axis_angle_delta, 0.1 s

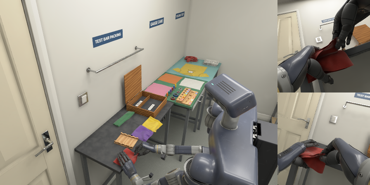R 526 -112 822, 64 45 -62, 71 -3 71, 0, tips 15 37 125, 21 50 126, 4 48 125, -12 47 122, -28 49 109. L 586 -59 785, 82 -50 -27, -31 1 -95, 96, tips 15 12 123, 21 -106 124, 4 -106 125, -13 -107 122, -28 -104 102. Base. Camera 65 734 1831, 41 -78 -48, -88 -47 1

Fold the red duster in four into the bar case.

right position: 0.0 0.0 0.0; thumb: 0.2 2.4 -1.0; index: -0.1 -1.4 -0.6; middle: 0.0 -0.5 -0.3; ring: 0.0 0.0 0.0; little: 0.0 0.1 0.0
left position: -0.5 0.1 0.1; thumb: 0.0 -0.6 0.2; index: 0.0 0.7 0.2; middle: 0.0 0.5 0.0; ring: 0.0 0.5 0.0; little: 0.0 0.3 0.2
base: 0.0 0.0 0.0
